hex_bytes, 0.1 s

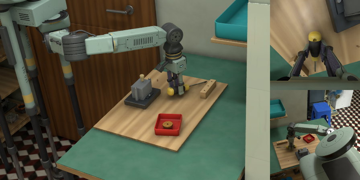R 62 960 1552, 3 100 2, -55 0 84, 31. Base. Camera 1008, -6 52 85, 99 11 0

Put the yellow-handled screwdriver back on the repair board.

80980082380080D7FCFFF800800800
